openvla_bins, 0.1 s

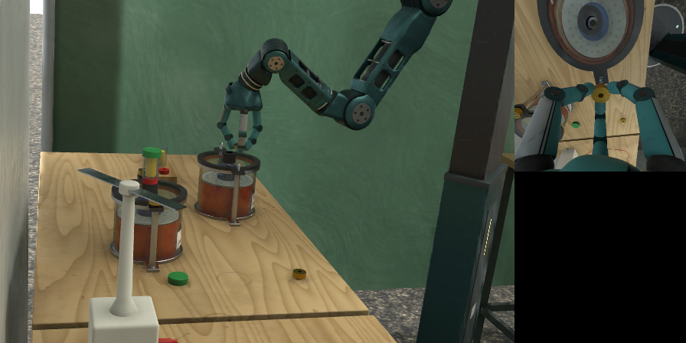R -44 -65 1808, -9 96 28, 91 20 -37, 22, tips 0 -19 151, 17 10 152, -16 10 152. Base. Camera 660, 9 -95 -28

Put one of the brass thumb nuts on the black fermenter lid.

128 131 129 129 128 128 13 128 128 128 128 128 128 128 128 128 128 128 128
